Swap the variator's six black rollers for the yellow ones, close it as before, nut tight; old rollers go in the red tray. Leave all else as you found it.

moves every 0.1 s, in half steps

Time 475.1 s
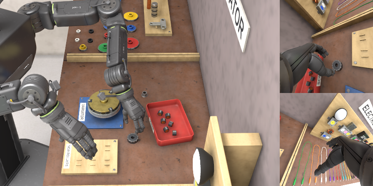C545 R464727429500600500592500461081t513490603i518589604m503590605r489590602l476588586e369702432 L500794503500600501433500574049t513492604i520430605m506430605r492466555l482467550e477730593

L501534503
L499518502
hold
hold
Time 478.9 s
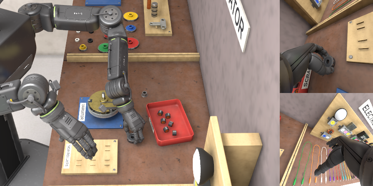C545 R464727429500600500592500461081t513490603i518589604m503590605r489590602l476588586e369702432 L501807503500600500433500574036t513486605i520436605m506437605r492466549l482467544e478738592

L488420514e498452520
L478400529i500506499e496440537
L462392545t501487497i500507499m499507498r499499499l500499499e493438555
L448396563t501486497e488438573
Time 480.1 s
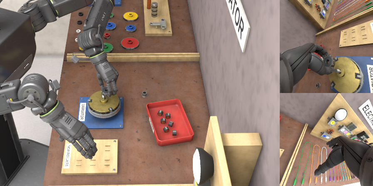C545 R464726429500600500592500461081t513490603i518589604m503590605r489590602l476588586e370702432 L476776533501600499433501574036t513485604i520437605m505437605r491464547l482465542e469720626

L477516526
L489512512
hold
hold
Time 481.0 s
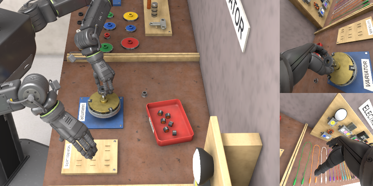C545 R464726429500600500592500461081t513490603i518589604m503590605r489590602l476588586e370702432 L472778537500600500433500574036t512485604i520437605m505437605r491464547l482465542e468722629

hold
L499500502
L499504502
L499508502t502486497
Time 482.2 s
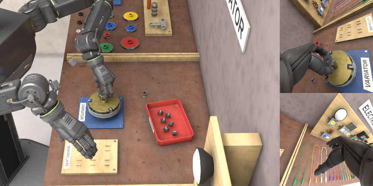C545 R464726429500600500592500461081t513490603i518589604m503590605r489590602l476588586e370702432 L472784537500600500433500574036t513485604i520437605m506437605r491464547l482465542e469724628

L497514501
L497514501
L499512502
L499512502
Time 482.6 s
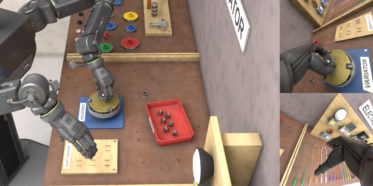C545 R464726429500600500592500461081t513490603i518589604m503590605r489590602l476588586e370702432 L472786537500600500433500574036t513485604i520437605m506437605r491464547l482465542e470726628

L499512502
L499510502
L499506502
hold
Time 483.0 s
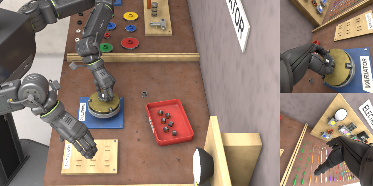C545 R464726429500600500592500461081t513490603i518589604m503590605r489590602l476588586e370702432 L472788537500600500433500574036t513485604i520437605m506437605r491464547l482465542e470727628

hold
Lt501489498i499505499m500505498
Lt500496500i500502500m500502500
Lt500501500i500499500m500499500
Lt500501500i500499500m500499500
Lt500502500i500498500m500498500
L497496501t500502500i500498500m500498500
L497484501t500505500i500495500m500495500r500501501l500500501
L497468501i500495500m500495500l501502502
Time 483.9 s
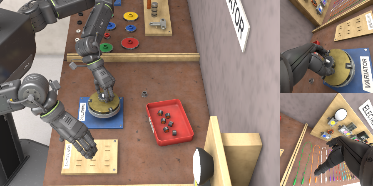C545 R464726429500600500592500461081t513490603i518589604m503590605r489590602l476588586e370702432 L472787537500600500433500574046t513490605i521432605m506432605r491465547l482465543e470727628

L499454502t500503500r500502505l500501503e493472505
L499450502r500501504l501502504e492470507
L497456501l500501505e493474501
L497470501i499500500r500500502
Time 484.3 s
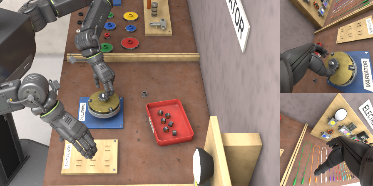C545 R464726429500600500592500461081t513490603i518589604m503590605r489590602l476588586e370702432 L472779537500600500433500574050t513492605i520430605m506430605r492466552l482468548e469722629

hold
L499492502r500500502
Ll501500501
Lr500500502
hold
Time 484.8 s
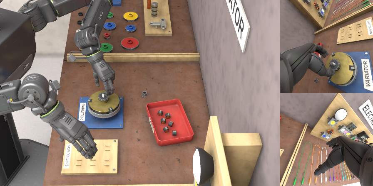C545 R464726429500600500592500461081t513490603i518589604m503590605r489590602l476588586e370702432 L472778537500600500433500574050t513492605i520430605m506430605r492466555l482468550e468721629

hold
Li500499500m499501500r500500501
Lt500504501i499494501m499509498
Lt500511500i496488500m499524484
Lt500515499i495485499m499529468
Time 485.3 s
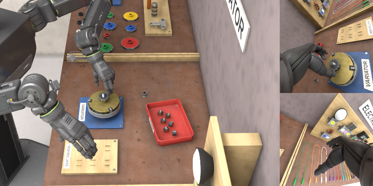C545 R464726429500600500592500461081t513490603i518589604m503590605r489590602l476588586e370702432 L472778537500600500433500574053t513500605i517420606m505448595r492466555l482468550e468721629

Lt500513498i495488498m500521465
Lt500508498i498494498m500509478
Li498498499m501503489
Lm501501495
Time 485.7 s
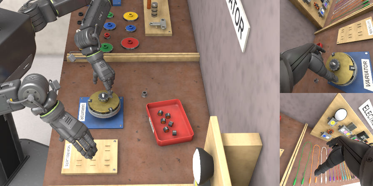C545 R464726429500600500592500461081t513490603i518589604m503590605r489590602l476588586e370702432 L472778537500600500433500574060t513510603i513411604m505463565r492466555l482468550e468721629

Lt500501500
hold
Lm500500499
hold
hold
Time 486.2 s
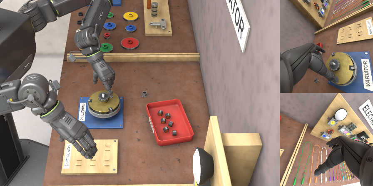C545 R464726429500600500592500461081t513490603i518589604m503590605r489590602l476588586e370702432 L472778537500600500433500574061t513511603i513411604m505463562r492466555l482468550e468721629

L512498511t500496501i500510501
L532498522t500490502i500515502
L560500541t500488501i500515501
L585504557t500487500i500513500
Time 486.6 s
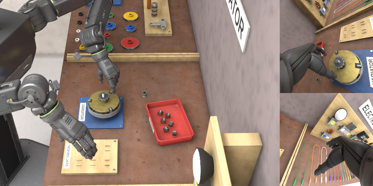C545 R464726429500600500592500461081t513490603i518589604m503590605r489590602l476588586e370702432 L478778541500600500433500574042t513500605i513427605m505463562r492466555l482468550e467723632

L603510570t500490500i500512500
L613516577t500489500i500512500e468526555
L616526579t500489500i500505500e474520540
L615536578t500491500i500505500
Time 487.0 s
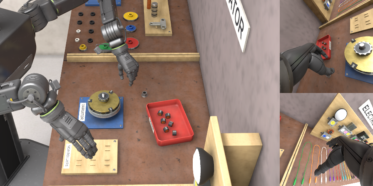C545 R464726429500600500592500461081t513490603i518589604m503590605r489590602l476588586e370702432 L497781553499600500433500574023t513486605i513439605m505463562r492466555l482468550e462727642

L605554571t500502500i500502500
L592568561t500498499i500508499m500500499r500500499l500499499
L565574544t500498500i500501500m500501500r500501500l500499500
L538570527t500495500m500500501r500500501
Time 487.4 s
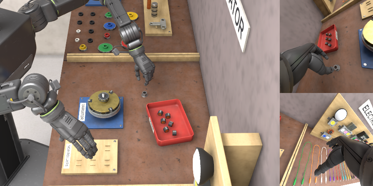C545 R464726429500600500592500461081t513490603i518589604m503590605r489590602l476588586e370702432 L510790561499600500433500574018t513485604i513444605m505463562r492466555l482467549e460731644

L516552513t500498500i500499500m500500501r500500501l500500501
L504534505t500494499i500506499m500500499r500499499l500500499
L499518502t500498500i500499500m499500500r500500499l500501500
hold
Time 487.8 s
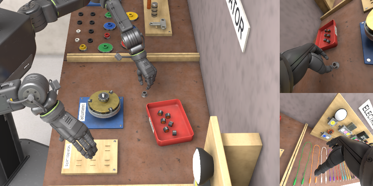C545 R464726429500600500592500461081t513490603i518589604m503590605r489590602l476588586e370702432 L512798563500600500433500574014t513480604i513444605m505464562r492466555l482467550e461734643

Lm500500501r500500501
hold
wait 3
L497512501500504500500
L497528501500510500500
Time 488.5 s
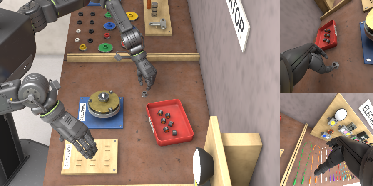C545 R464726429500600500592500461081t513490603i518589604m503590605r489590602l476588586e370702432 L512798563500600500433500575016t513481605i513441605m505464563r492466556l482468550e461734643

L497542501500510500500
L497548501
L497540501
L497528501500502500500
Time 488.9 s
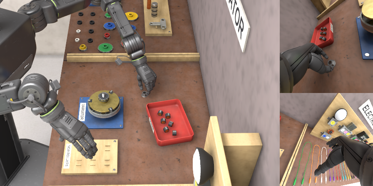C545 R464726429500600500592500461081t513490603i518589604m503590605r489590602l476588586e370702432 L512806563500600500437500577016t513481605i513441605m505464563r492466556l482468550e462736642

L497514501
hold
hold
hold
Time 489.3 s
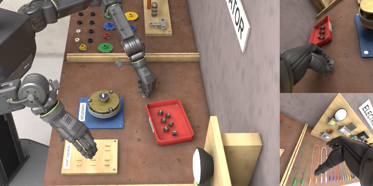C545 R464726429500600500592500461081t513490603i518589604m503590605r489590602l476588586e370702432 L512808563500600500437500578016t513481605i513441605m505464563r492466556l482468550e463737642

hold
Lt500494500i500504500
L497500501
Lt500494500i500505500
Lt500495500i500505500
Lt500495500i500503500
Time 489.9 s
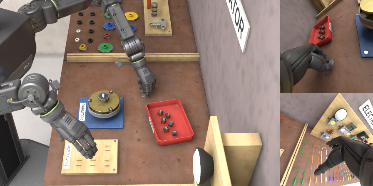C545 R464726429500600500592500461081t513490603i518589604m503590605r489590602l476588586e370702432 L512808563500600500437500578007t513474605i513445606m505464563r492466556l482468550e463737642

Lt500495498i500505498m500500499r500500499
Lt501490496i502510496m500500497r500500497l501499498
L500498500t501486495i502515495
L498482499m500500497l501500498e502490496
L496460498500498500500m500500497r500500498l500500498e495480504
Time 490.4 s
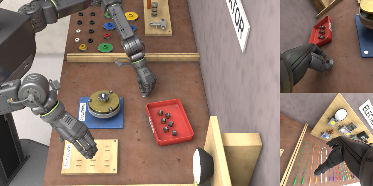C545 R464726429500600500592500461081t513490603i518589604m503590605r489590602l476588586e370702432 L512808563500600500437500578006t513473604i513447605m505464560r492466553l483467548e463737642

L488430493500490500500i502513496r500500498l500500498e493476508
L477408488500480500500m500500497r500500498l500500498e490470510
L466402479500468500500
L455412473500460500500m500500497r500500498l500500498
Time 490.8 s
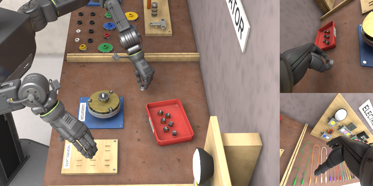C545 R464726429500600500592500461081t513490603i518589604m503590605r489590602l476588586e369702431 L509795561500600500430500572006t513474604i513447605m505463556r492466551l482467546e461732644

L449426468498454499500
L447440467500452500500
L447450467500450500500m500499498r500499498l500499499
L447456467500450500500
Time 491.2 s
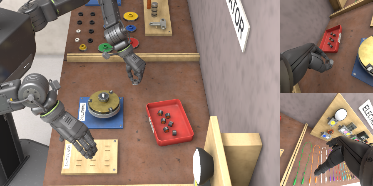C545 R464726429500600500592500461081t513490603i518589604m503590605r489590602l476588586e370702432 L501784556500600500414500551006t513474604i513447605m505463554r492466549l482467544e462728641

L446462466500450500500e529464447
L446468466500452500500e529454438
L446472466500452500500e527444428
L446476466500452500500r499499499l500499499e523434419
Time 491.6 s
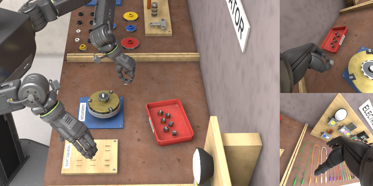C545 R464726429500600500592500461081t513490603i518589604m503590605r489590602l476588586e370702432 L493778550500600500403500526006t513474604i513447605m505462553r492465548l482466544e467722632

L446478466500452500500e514412407
L447482467500450500500e501394394
L448484470500450500500e488388384
L448488470500450500500e479396384
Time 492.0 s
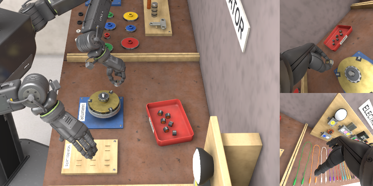C545 R464726429500600500592500461081t513490603i518589604m503590605r489590602l476588586e370702432 L484776545500600499400500498006t513474604i513447605m505462553r491464547l482465543e468706616

L448490470502450501500e472410383
L448496470502450501500e470428384
L452504472500454500500e469444390
L457512474500460500500e469458401
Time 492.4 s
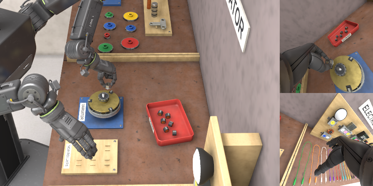C545 R464726429500600500592500461081t513490603i518589604m503590605r489590602l476588586e370702432 L476775539500600500404500471006t513474604i513447605m505462553r491464547l482465543e463693597

L470518484500472500500e476474426
L483516493e483484452
hold
L496506503
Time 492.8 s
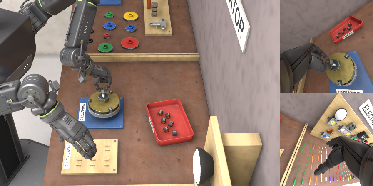C545 R464726429500600500592500461081t513490603i518589604m503590605r489590602l476588586e370702432 L472778537500600500409500459006t513474604i513447605m505462553r491464547l482465543e460689588

hold
hold
hold
hold
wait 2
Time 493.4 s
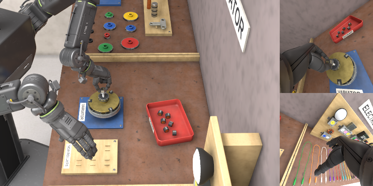C545 R464726429500600500592500461081t513490603i518589604m503590605r489590602l476588586e370702432 L472778537500600500409500459006t513474604i513447605m505462553r491464547l482465543e460689587

L501504503e494496490
L501508503e490492485
L501512503e487490482
L498512504e491494484
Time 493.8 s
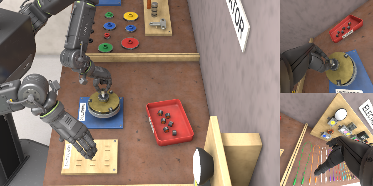C545 R464727429500600500592500461081t513490603i518589604m503590605r489590602l476588586e370702432 L472779537500600500409500459006t513474604i513447605m505462553r491464547l482465543e458688586

L498512504
L498512504
L499512502
L499510502
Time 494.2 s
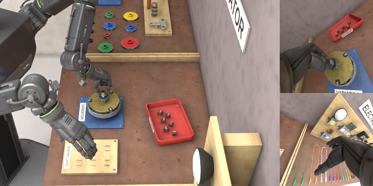C545 R464726429500600500592500461081t513490603i518589604m503590605r489590602l476588586e370702432 L472782537500600500409500459006t513474604i513447605m505462553r491464547l482465543e458688584

hold
L498502504
hold
hold
L498500504500522500500
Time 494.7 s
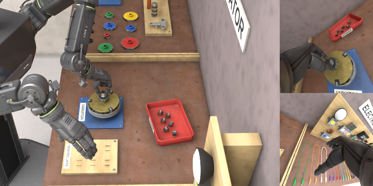C545 R464726429500600500592500461081t513490603i518589604m503590605r489590602l476588586e370702432 L472782537500600500408500460006t513474604i513447605m505462553r491464547l482465543e458689583

L498500504500548500500
L500500504500584500500
L498502504500612500500e534536614
L497502501500632500500e552580660
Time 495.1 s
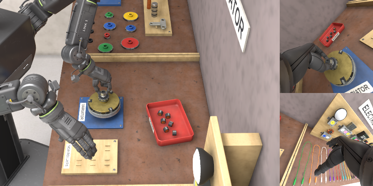C545 R464726429500600500592500461081t513490603i518589604m503590605r489590602l476588586e370702432 L472782537500600501400499506006t514473604i513447605m506462553r491464547l482465543e460689593

L497500501497640501500e555622689
L498500504497642501500e535638687
L500500504498640499500e512626659
L500502504496638498500e495604622
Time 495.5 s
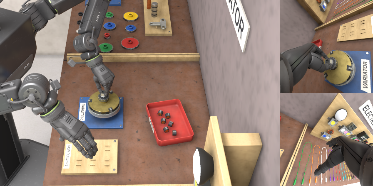C545 R464726429500600500592500461081t513490603i518589604m503590605r489590602l476588586e370702432 L472782537499600502434498575006t513473604i513446605m505462553r491464547l482465543e467708621

L500502504496634498500e490572581
L502500501496630500500e499562545
L502500501496626500500e510568519
L503500499495628502500
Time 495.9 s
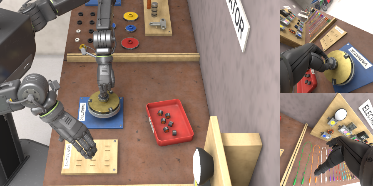C545 R464726429500600500592500461081t513490603i518589604m503590605r489590602l476588586e370702432 L472782537501600503500497600006t513472604i513446605m506462553r491464547l482465543e466719631

L500500500496634503500t500488496i503515495r500499500
L500500500496640503500
L498500499495642504500e541544420
L498500499497644505500e539522403
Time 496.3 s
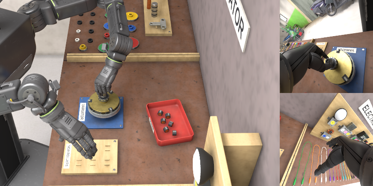C545 R464726429500600500592500461081t513490603i518589604m503590605r489590602l476588586e370702432 L472782537502600501570498572006t514472604i514446605m505462553r491464547l482465543e472729625

L496500500498644504500e532480381
L496500500500634504500e518432371
L496500500501612503500e498394374
L497498501501578503500e486398395
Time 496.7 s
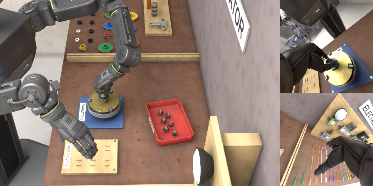C545 R464727429500600500592500461081t513490603i518589604m503590605r489590602l476588586e370702432 L472783537500600500600500508006t513474604i514448605m505462553r491464547l482465543e475721606

L499498502500544500500i501512496
hold
hold
Lt500485495
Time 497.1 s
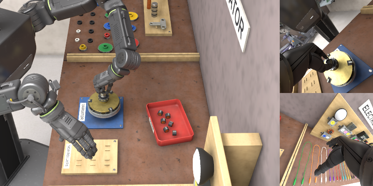C545 R464726429500600500592500461081t513490603i518589604m503590605r489590602l476588586e369702432 L472782537500600500600500495006t513474604i513448605m506462553r491464547l482465543e474713598

hold
Lt500489497i502509497
Lt500496499i501503499
L499498502500498500500t500501500i500499500
L499496502500490500500t500502500e497494501
L499496502500478500500t500502500i500499500
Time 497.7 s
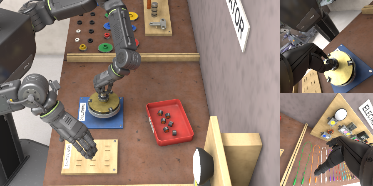C545 R464726429500600500592500461081t513490603i518589604m503590605r489590602l476588586e369702432 L472782537500600500600500498009t514476604i513446605m506462553r491464547l482465543e473712598

L499496502500460500500t500502500i500498500e501508532
L499498502500440500500t500504500i500496500e504524556
L498500504500412500500i500497500e502544590
L498500504500386500500m500501504r500500503l500501501e492546612
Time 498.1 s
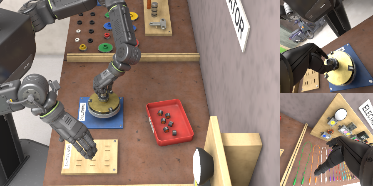C545 R464727429500600500592500461081t513490603i518589604m503590605r489590602l476588586e369702432 L472782537501600501594499534015t513480604i513442605m506462553r491464547l482465543e473715606

L498498504498366499500t499501500m500500505r500502505l500502504e480540621
L499496502498358499500t499501500i499499500m500500505r501503504
L499496502498354499500m500500505r500501504
L497496501496356500500i500499500m500500502r500500504l501501502e456446560
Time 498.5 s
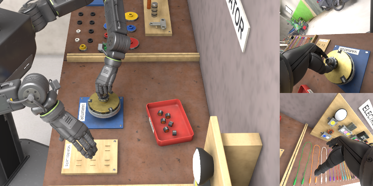C545 R464726429500600500592500461081t513490603i518589604m503590605r489590602l476588586e369702432 L473782538501600502541497591016t513480604i512441605m506463560r492466553l481467547e469717624

L496496500496370500500m500500502r500500503l501501502
L494496499495386502500m500500502e466424500
L493496501496396503500l500500501e482458495
L494498499497390501500l500500501e508520502
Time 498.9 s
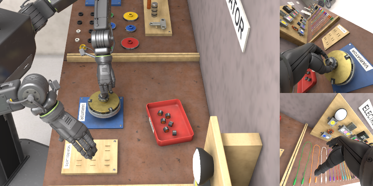C545 R464726429500600500592500461081t513490603i518589604m503590605r489590602l476588586e370702432 L472782538499600502478498597016t513481604i513441605m506463561r492466555l482468549e463706627

L498496499496376498500m500500501e526544489
L504494497496364495500l500499501
L506492497494356494500e533496409
L502494496496354495500e519448365
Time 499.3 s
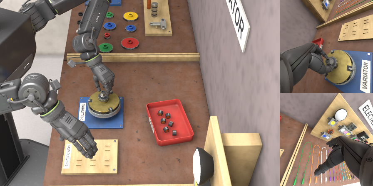C545 R464726429500600500592500461081t513490603i518589604m503590605r489590602l476588586e370702432 L472782538498600501417498556016t513481604i513440605m506463562r492466555l482467550e468711622

L499496497499354497500e492406330
L500498500502354496500e460382310
L501498503505352496500e430384305
L502496505503352495500e429416329
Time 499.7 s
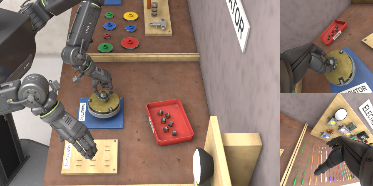C545 R464727429500600500592500461081t513490603i518589604m503590605r489590602l476588586e370702432 L472783537498600500402498479016t513481604i513440605m506463562r492466555l482467550e464695594

L501494503502354496500e435448356
L499496502502372496500e452476392
L499498502501398498500e459486416
L497498501500434500500
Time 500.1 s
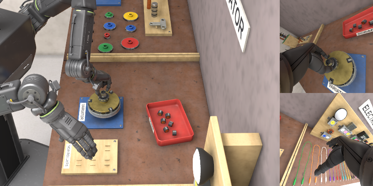C545 R464727429500600500592500461081t513490603i518589604m503590605r489590602l476588586e370702432 L472782537500600500438500421016t513481604i513440605m506463562r492466555l482467550e455688575

L497498501500466500500
hold
hold
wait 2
L499498502
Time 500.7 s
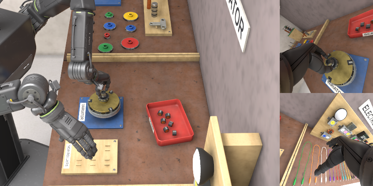C545 R464726429500600500592500461081t513490603i518589604m503590605r489590602l476588586e370702432 L472782537500600500446500416016t513481604i513440605m506463562r492466555l482467550e453687572

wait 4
L500500504
hold
hold
hold
L499500502500494500500t500498500i500501500
